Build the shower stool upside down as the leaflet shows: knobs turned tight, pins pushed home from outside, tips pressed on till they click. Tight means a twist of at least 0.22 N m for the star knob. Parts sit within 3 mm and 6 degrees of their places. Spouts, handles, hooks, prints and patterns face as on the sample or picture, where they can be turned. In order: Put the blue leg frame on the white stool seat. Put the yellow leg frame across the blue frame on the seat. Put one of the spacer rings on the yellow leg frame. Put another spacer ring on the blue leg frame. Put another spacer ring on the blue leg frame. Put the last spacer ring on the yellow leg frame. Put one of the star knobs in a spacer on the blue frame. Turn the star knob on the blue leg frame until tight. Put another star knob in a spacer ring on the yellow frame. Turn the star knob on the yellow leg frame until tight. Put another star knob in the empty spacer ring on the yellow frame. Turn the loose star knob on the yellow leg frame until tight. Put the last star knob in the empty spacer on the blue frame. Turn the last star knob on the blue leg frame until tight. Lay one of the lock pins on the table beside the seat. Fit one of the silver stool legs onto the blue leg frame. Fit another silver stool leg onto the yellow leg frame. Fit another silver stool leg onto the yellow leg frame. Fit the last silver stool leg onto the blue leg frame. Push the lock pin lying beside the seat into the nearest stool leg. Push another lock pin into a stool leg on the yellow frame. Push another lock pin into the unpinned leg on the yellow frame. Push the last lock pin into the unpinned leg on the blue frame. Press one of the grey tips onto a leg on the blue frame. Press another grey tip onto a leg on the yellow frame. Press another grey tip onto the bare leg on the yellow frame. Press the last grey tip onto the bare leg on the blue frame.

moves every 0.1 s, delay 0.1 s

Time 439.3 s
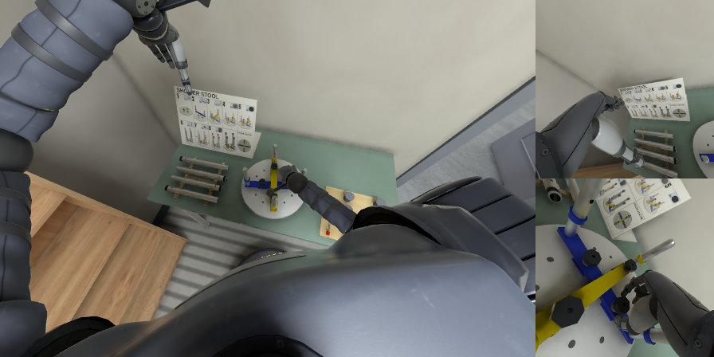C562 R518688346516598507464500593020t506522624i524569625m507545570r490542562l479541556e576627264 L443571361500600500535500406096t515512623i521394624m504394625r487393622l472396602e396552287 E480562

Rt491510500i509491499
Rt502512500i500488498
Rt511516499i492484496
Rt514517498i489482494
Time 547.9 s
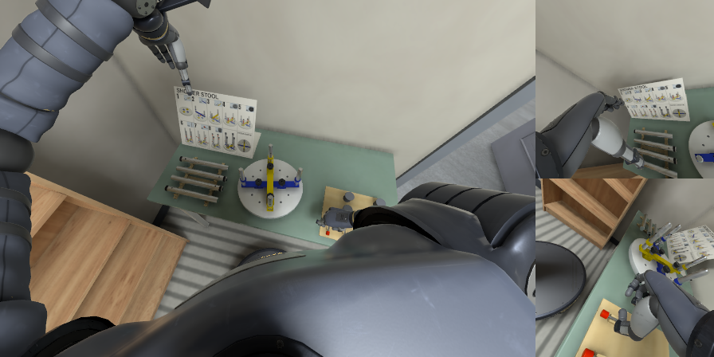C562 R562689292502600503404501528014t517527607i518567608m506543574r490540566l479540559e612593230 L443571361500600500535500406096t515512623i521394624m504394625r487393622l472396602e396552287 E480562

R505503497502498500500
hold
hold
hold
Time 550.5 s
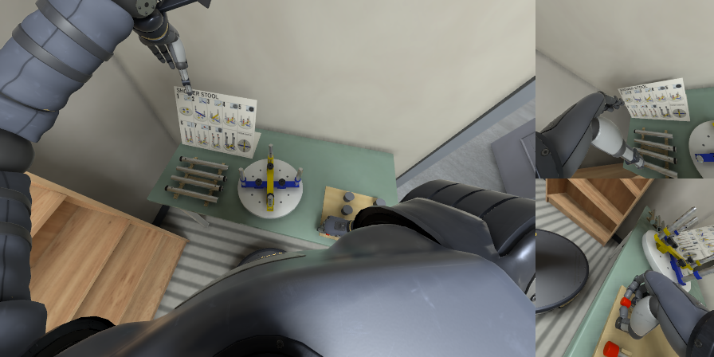C562 R563705291502600505404500527005t517531607i518560608m506543574r490540566l479540559e606603232 L443571361500600500535500406096t515512623i521394624m504394625r487393622l472396602e396552287 E480562

R500502500t501503497i501496497m500500498r500500498l500500499
R500503500t501507496i501493496m500500497r500500497l500500497
R500503500t501509496i501492496m500500497
Rt500508497i501491497m500500497r500500497l501500498
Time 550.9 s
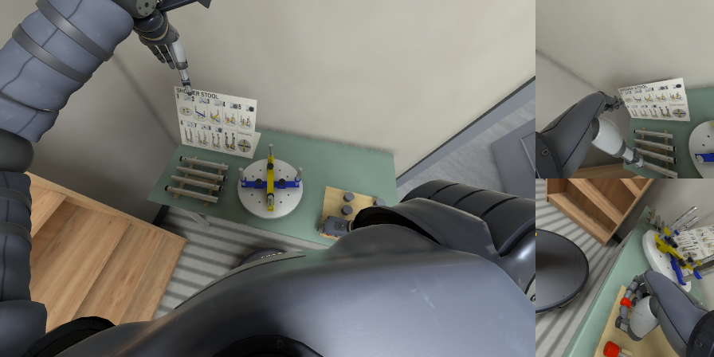C562 R563705291502600505404500527003t518533605i519558607m506543572r490540564l479540557e606603232 L443571361500600500535500406096t515512623i521394624m504394625r487393622l472396602e396552287 E480562

R501503500m500500497r500500497l501501498
Rm500500497l501501498
R501503500500501500500m500500497r500500497l500500498
Rm500500497l500500498
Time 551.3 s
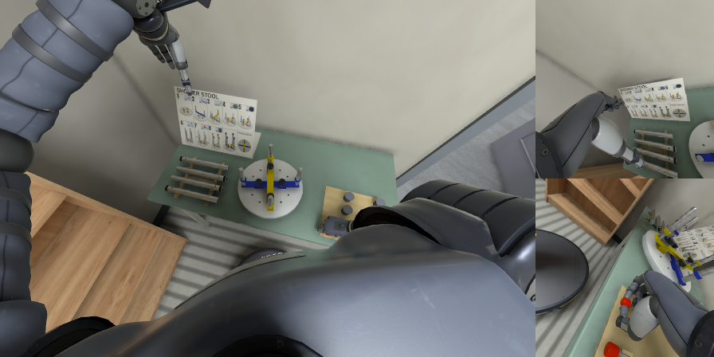C562 R563705291501600505404500527002t518533606i518558607m506544568r490540561l479541555e606603232 L444571361500600500535500406096t515512623i521394624m504394625r487393622l472396602e396552287 E480562

R501503500500500500500t501508496i502491496m500500497r500501497l500500498
hold
Rm500501497r500501498l500501498
hold
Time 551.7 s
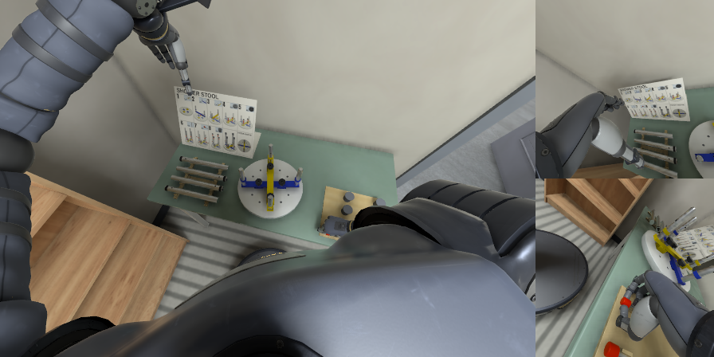C562 R563705291501600505404499527002t518534606i519558607m506544565r490541558l479540553e606603232 L443571361500600500535500406096t515512623i521394624m504394625r487393622l472396602e396552287 E480562

R500494500r499501499
R499482500
R494471503498501500500
R485464507496503501500r500501499
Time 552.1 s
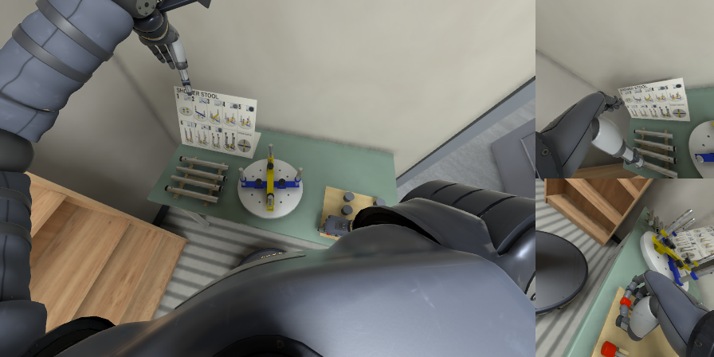C562 R563700291501600505404500527003t518534606i519559608m506545563r490542557l478541551e609599231 L443571361500600500535500406096t515512623i521394624m504394625r487393622l472396602e396552287 E480562

R474462511493504502500
R465464515490505503500
R460467518488506503500e496513516
R459468518488507503500e491519517
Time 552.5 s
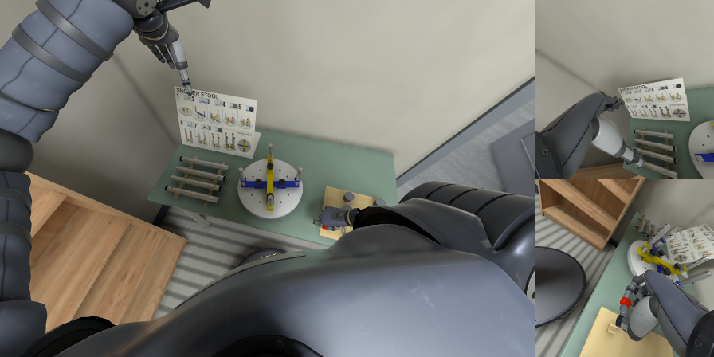C562 R551684296498600493406501533003t518534606i519559608m506545563r490542556l478541551e611599236 L443571361500600500535500406096t515512623i521394624m504394625r487393622l472396602e396552287 E480562

R459467518488507504500e489521520
R459467518488507504500
R459468517489506503500
R458469516491506502500
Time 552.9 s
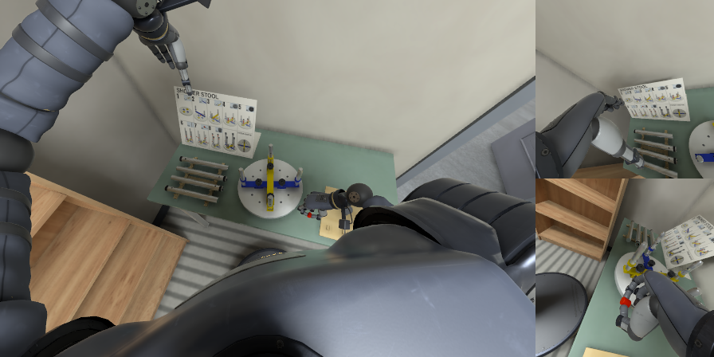C562 R535671302493597478409503541003t518534606i519559608m506545563r490542556l478541551e607606243 L443571361500600500535500406096t515512623i521394624m504394625r487393622l472396602e396552287 E480562

R456470515493506501500
R454471514495505499500
R452473512498504497500e464527530
R451474510502504495500e457527529
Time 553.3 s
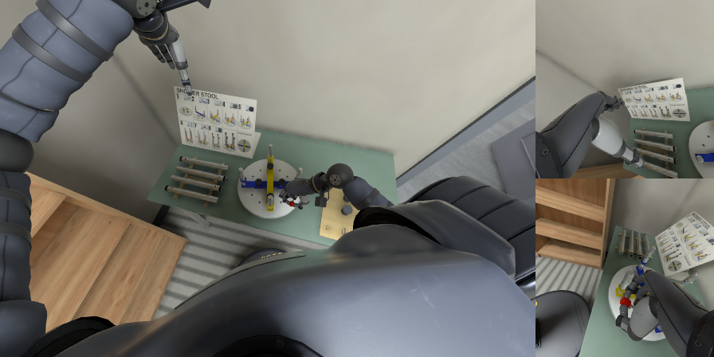C562 R514656308491594468413508548003t518534606i519559608m506545563r490542556l478541551e593619259 L443571361500600500535500406096t515512623i521394624m504394625r487393622l472396602e396552287 E480562

R449476508505503493500e452524531
R448479506508502491500e446520534
R448483505510502489500e442516533
R450488505511503487500e439511530
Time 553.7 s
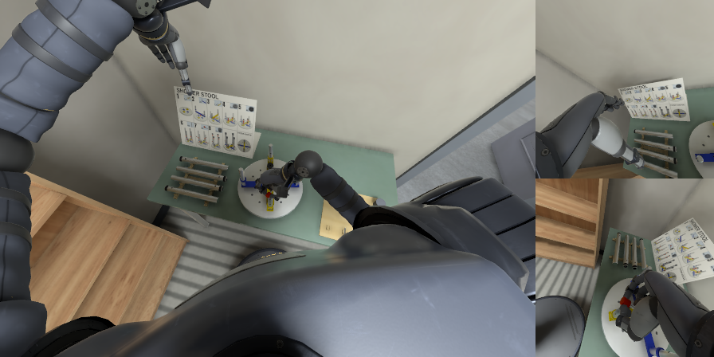C562 R492646311501597477416513553003t518534606i519559608m506545563r490542556l478541551e571628272 L443571361500600500535500406096t515512623i521394624m504394625r487393622l472396602e396552287 E480562

R461498506510506486500e448505522
R478513506508510486500e470500518
R492530506505512489500t500507497i501490494e491498511
R499544508503511493500e501500499
